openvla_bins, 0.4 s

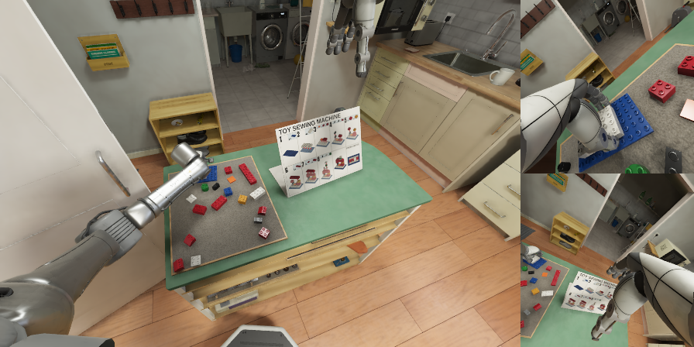R 168 -231 408, 0 67 74, -11 -74 67, 104, tips 9 -10 133, 25 112 135, 6 113 135, -11 113 131. L -270 -11 963, 1 66 75, 16 74 -66, 57, tips 13 -13 134, 25 -87 135, 6 -87 134, -12 -47 60. Base. Camera 737, 0 -67 -74

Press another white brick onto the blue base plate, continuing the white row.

127 127 130 128 128 128 255 128 128 128 128 128 128 128 128 128 128 128 128 128 117 120 129 128 129 146 126 154 133 129 115 130 128 115 130 128 128 128 128 128 128
